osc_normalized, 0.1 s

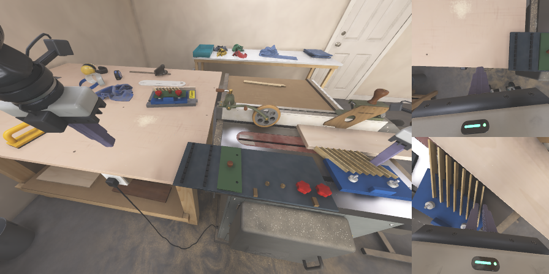R 458 -640 950, 0 -1 -100, 36 -93 1, 12. L 408 260 1113, 31 0 -95, 0 -100 0, 0. Base. Head 0 44. Camera 152 0 1375, 72 0 -69, 0 -100 0

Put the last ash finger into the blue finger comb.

[0.004, 0.000, -0.003, 0.000, 0.000, 0.000, 0.72, 0.000, 0.000, 0.000, 0.000, 0.000, 0.000, 0.99, 0.000, 0.000, 0.000, 0.000, 0.000]
